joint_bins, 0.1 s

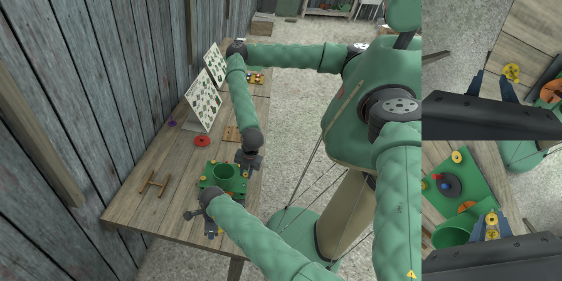R joints 89 4 -109 114 81 -74 -146, 480 218 178, 0 0 -100, -98 22 0, 26. L joints 70 80 -95 120 74 -70 54, 571 480 121, 0 -1 -100, 19 -98 1, 36. Torso joints 810. Base. Camera 484 891 944, 17 -73 -66, -97 -24 2

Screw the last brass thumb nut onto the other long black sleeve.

127 127 127 127 126 128 127 0 128 128 128 128 128 128 128 84 128 128 128 128
